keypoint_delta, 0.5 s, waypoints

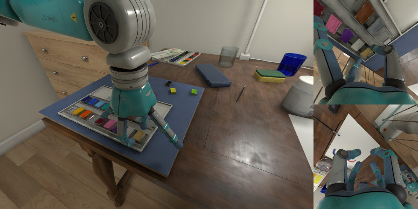R 362 57 9, 0 100 1, -87 -1 49, 34, tips 0 -24 123, 24 0 123, 0 24 123, -24 0 123. L -43 232 206, 1 100 0, 44 0 90, 34, tips 0 24 124, 96 0 109, 0 -24 123, -96 0 109. Base. Head 29 37. Camera 266, 0 60 80, 100 0 0

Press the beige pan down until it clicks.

R500500501500500498500500498t500500500i500500500m500500500r500500500 L488495477502500503498500495t500500500i500500500m500501500r500500500 B500500500 E501500
